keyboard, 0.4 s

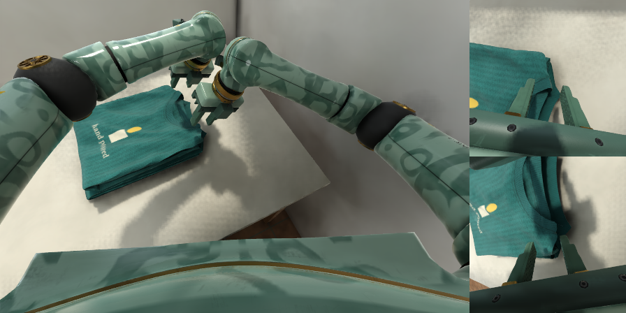R -89 406 325, -54 84 0, 76 49 42, 38. L -166 406 471, -51 82 25, 81 37 45, 40. Base. Camera 1310, 0 89 47, 100 0 0

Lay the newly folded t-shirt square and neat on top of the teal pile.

R> r6 s1 l1 z3 L> r6 i1 l2
